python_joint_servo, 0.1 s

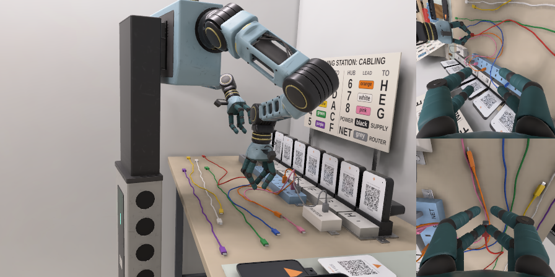R joints 36 58 -91 131 38 -73 -94, 235 -162 74, -1 4 -100, -99 12 2, 15, tips 19 -16 131, 19 16 131, -19 8 128, -19 -8 128. L joints 21 71 -49 128 94 -50 -54, 330 113 214, -1 -70 -71, 0 71 -70, 44, tips 18 30 131, 19 -30 131, -19 -30 131, -19 30 131. Torso joints 839. Base. Camera -344 -1075 407, 40 90 -18, 92 -40 3
right.servo_j([0.628, 1.017, -1.582, 2.287, 0.658, -1.281, -1.632])
right.gripper.move(0.015)
right.move_thumb(0.019, -0.016, 0.131)
right.move_index(0.019, 0.016, 0.131)
right.move_middle(-0.019, 0.008, 0.128)
right.move_ring(-0.019, -0.008, 0.128)
left.servo_j([0.359, 1.234, -0.848, 2.237, 1.645, -0.867, -0.937])
left.gripper.move(0.044)
left.move_thumb(0.018, 0.030, 0.131)
left.move_index(0.019, -0.030, 0.131)
left.move_middle(-0.019, -0.030, 0.131)
left.move_ring(-0.019, 0.030, 0.131)
torso.move(0.839)
base.move(0.000, 0.000, 0.000)

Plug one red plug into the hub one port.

right.servo_j([0.696, 0.991, -1.523, 2.256, 0.811, -1.134, -1.735])
right.move_middle(-0.019, -0.007, 0.120)
right.move_ring(-0.019, 0.007, 0.120)
left.servo_j([0.357, 1.234, -0.849, 2.235, 1.645, -0.866, -0.940])
left.move_index(0.019, -0.030, 0.130)
torso.move(0.840)
